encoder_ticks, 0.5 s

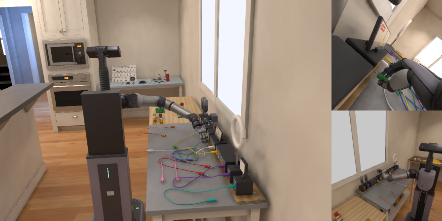R joints 74 45 -63 84 39 -33 88, -82 -659 852, -36 -25 -90, -92 -4 38, 10, tips 13 28 104, 18 51 106, 4 50 106, -11 46 102. Torso joints 749. Base. Camera -1713 -326 1582, 96 -4 -29, -5 -100 -4
2886,2558,1331,3003,2497,1677,3049,10,13,28,104,18,51,106,4,50,106,-11,46,102,749,0,0,2048

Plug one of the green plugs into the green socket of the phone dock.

2883,2563,1331,2992,2496,1677,3048,0,15,49,96,17,37,101,3,41,102,-11,44,101,749,0,0,2048
